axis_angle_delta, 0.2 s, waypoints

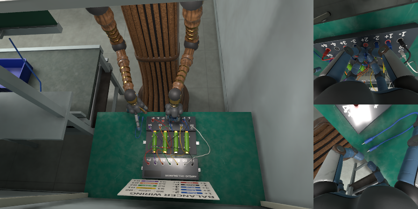R 401 -139 54, 5 1 -100, 14 -99 0, 21, tips 0 -20 163, 146 0 157, 0 21 163, -147 0 157. L 461 139 85, 24 -6 -97, -55 81 -18, 6, tips 0 13 178, 13 -1 178, 0 -13 177, -13 1 178. Base. Camera 931 175 1466, -39 -11 -92, -4 99 -10

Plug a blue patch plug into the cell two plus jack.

right position: 0.0 0.0 0.0; gripper: 2.1; thumb: 0.0 0.0 0.0; index: 0.1 0.0 -0.1; middle: 0.0 0.0 0.0; ring: 0.0 0.0 0.0
left position: 0.1 0.0 -0.1; rotation: 0.12 -0.99 -0.06 0.4; gripper: 0.0; thumb: 0.0 -1.5 -0.9; index: -2.3 0.1 -1.5; middle: 0.0 2.2 -1.4; ring: 2.3 -0.1 -1.4
base: 0.0 0.0 0.0
